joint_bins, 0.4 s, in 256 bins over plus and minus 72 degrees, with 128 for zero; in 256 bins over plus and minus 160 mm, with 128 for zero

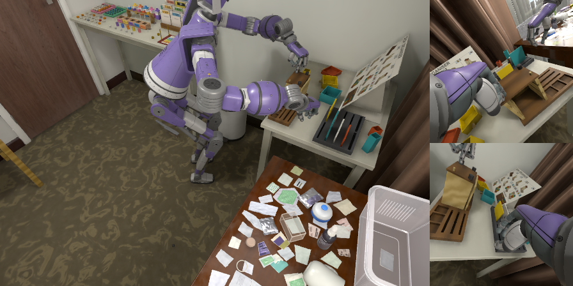R joints 127 91 -102 102 111 -38 -32, 499 -398 873, 15 9 -98, 85 49 18, 18, tips 15 30 124, 24 63 125, 6 63 126, -10 40 66. L joints 97 24 -62 103 57 -62 23, 539 -86 903, 6 -24 -97, -64 74 -22, 0, tips 21 -44 80, 17 -47 124, 6 -44 74, -10 -41 66. Torso joints 330. Base. Camera 108 -1185 1590, 0 68 -74, 100 -4 -3

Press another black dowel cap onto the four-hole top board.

128 128 128 128 128 128 128 48 128 128 128 128 128 128 128 128 128 128 128 128 131 128 130 130 129 126 129 0 128 128 128 128 126 129 128 128 128 128 128 128 128 128 128 128
